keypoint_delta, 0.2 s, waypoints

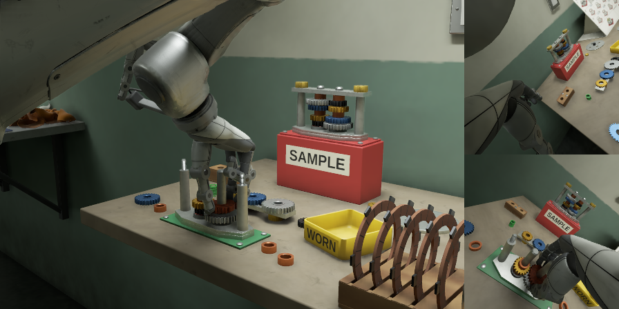R -20 251 770, 0 100 0, 70 1 72, 38, tips 14 23 134, 26 77 135, 7 77 135, -11 46 60. L -166 114 1059, 0 100 0, -92 0 -39, 104, tips 9 10 133, 25 -112 135, 6 -113 135, -11 -113 131. Camera 303, 0 23 97, 100 1 0

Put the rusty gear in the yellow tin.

R500495500509500511489500490t503525494i498489498m499489497r500500500 L500500500500500500500500500
